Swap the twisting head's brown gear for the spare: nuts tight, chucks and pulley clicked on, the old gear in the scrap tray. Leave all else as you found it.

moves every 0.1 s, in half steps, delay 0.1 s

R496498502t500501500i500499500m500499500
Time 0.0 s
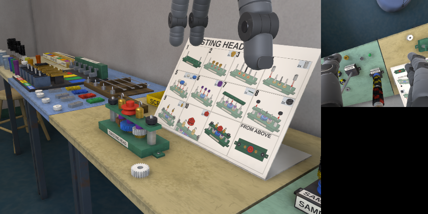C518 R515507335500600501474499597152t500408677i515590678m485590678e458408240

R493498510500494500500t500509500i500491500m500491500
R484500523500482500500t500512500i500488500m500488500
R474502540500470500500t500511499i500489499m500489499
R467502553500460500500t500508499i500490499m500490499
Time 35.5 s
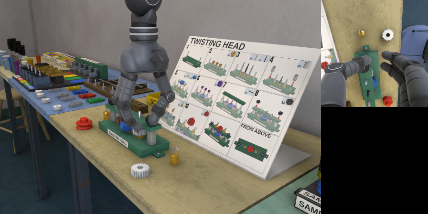C518 R492559408500600500412500453025t500478675i515526678m485526678e516431310

R498498540t500491503
R487500536t500495501
R480502528t500499500
R475498520t500502499e497498526
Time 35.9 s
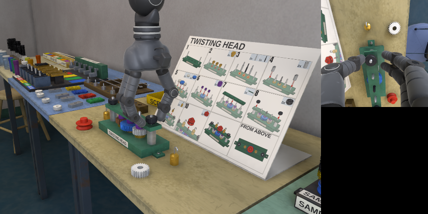C518 R493559415500600500412500453038t500466678i515526678m485526678e516431316

R469496515t500504499e496494519
R465496505t500506499
R463498493t500508498
R466498479t500510498
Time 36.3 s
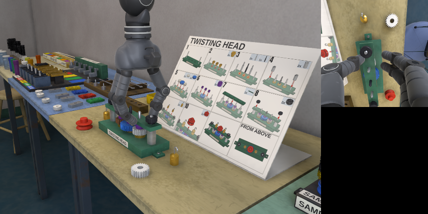C518 R487559417500600500412500453039t500464678i515526678m485526678e515430321

R476498466t500512498
R491498456t500511498
R508500454t500507498
R521500466t500501499
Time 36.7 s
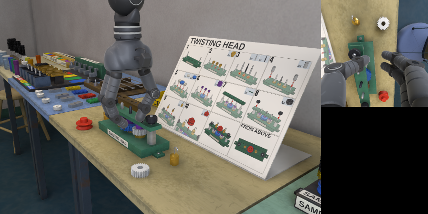C518 R483559411501600500412501452026t500478676i515526678m485526678e515430317

R530498480t500498500e502504469
R532498495t500495501
R530498508t500494502
R525498521t500492503
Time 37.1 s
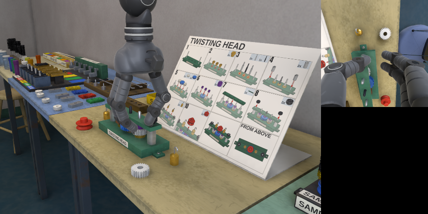C518 R490559407500600500412500453023t500480674i515526678m485526678e516431310

R519498531t500489503
R506498538t500489503
R494498540t500492502
R483500534t500497501
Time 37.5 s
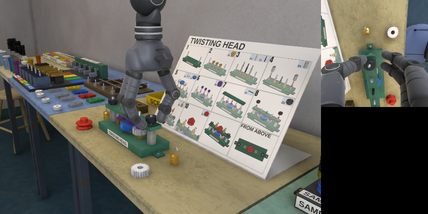C518 R494559412500600500411500454035t500468677i515526678m485526678e516432313

R478500527t500501500e499498527
R474498517
R469496510t500504499
R463498500t500506499
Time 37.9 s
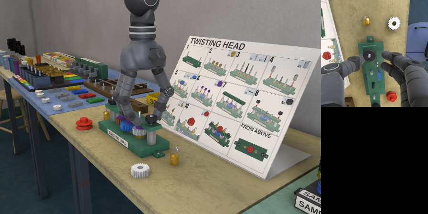C518 R490559417500600500412500453038t500465678i515526678m485526678e515431319

R463498488t500508498
R469498473t500510498
R480498461t500512498
R496498454t500511498
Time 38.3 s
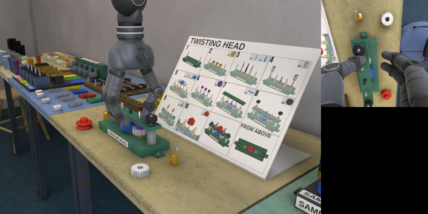C518 R483559416500600501413501451035t500469677i515526678m485526678e515430320

R514500455t500505499e502504455
R527500469
R531498485t500498500
R531498502t500496501
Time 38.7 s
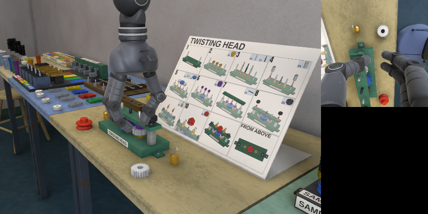C518 R487559407500600501412500453024t500479675i515526678m485526678e515431311

R529498514t500494501
R523498524t500491502
R517498535t500488503
R514496545t500489503
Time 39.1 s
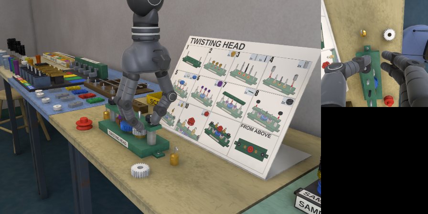C518 R493559409500600500411500454027t500477675i515526678m485526678e516432310

R510494547t500493502e498498536
R505496528t500498501
Rt500502500
Rt500504499
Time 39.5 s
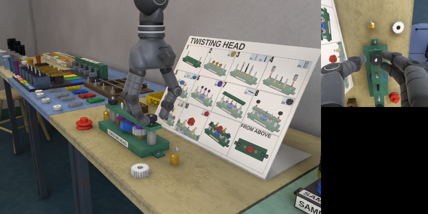C518 R496559417500600500412500453035t500468677i515526678m485526678e516431317

R498498499
R499498502500498500500t500505500i500495500m500495500
R499498502500488500500t500512500i500489500m500489500
R498496499500476500500t500504499i500496499m500496499
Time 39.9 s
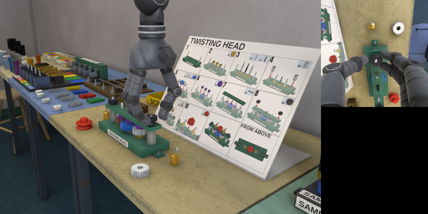C518 R496559416500600500412500452028t500474677i515524678m485524678e516431317

R498496499500458500500t500503500i500497500m500499500
R497498501500440500500t500505498i500496498m500495498e495490502
R496498502500422500500t500511496i500491497m500490497
R496498502500410500500t500516494i500487495m500486495
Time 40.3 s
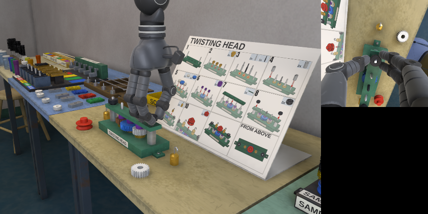C518 R496559416500600500435500424019t500479676i515519678m485521678e515430317

R497498501500406500500i500488496e490486501
R496498500500404500500
R496496500500404500500m500487496
R496498500499404502500e491486504
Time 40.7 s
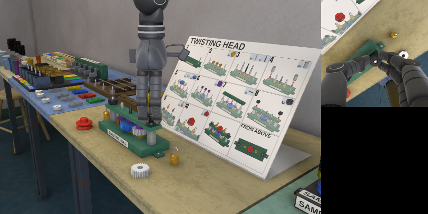C518 R495559416500600501498501400017t500480676i515517677m485520678e513426317

R497498498497404501500i500490497
R497496498498404499500
R497498498500404500500e490486501
R498498496500410500500
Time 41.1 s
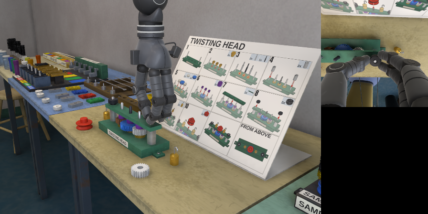C518 R495559416500600500562500422017t500479676i515517678m485519678e510423319

R498494496500430500500
R498490499500458500500
R499492497500482500500
R498494499
